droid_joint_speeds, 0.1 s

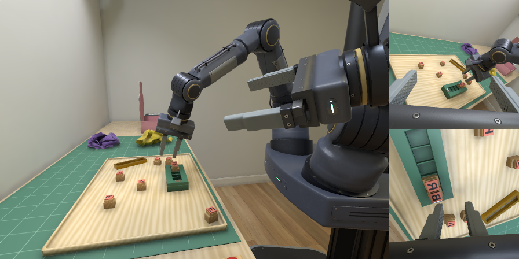R joints -53 59 -28 77 -15 52 124, 532 52 83, 29 -19 -94, 95 19 26, 32. L joints 69 -9 5 126 69 80 72, 346 338 268, 82 -53 -23, -40 -81 44, 110. Torso joints 424. Camera 405 641 285, 7 -98 -21, -100 -7 0

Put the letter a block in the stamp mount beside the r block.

[1.06, -0.49, 0.63, 0.32, 0.56, -0.80, -0.59, 0.71, 0.00, 0.01, 0.00, -0.01, 0.00, 0.00, 0.00, 0.00, 0.000]
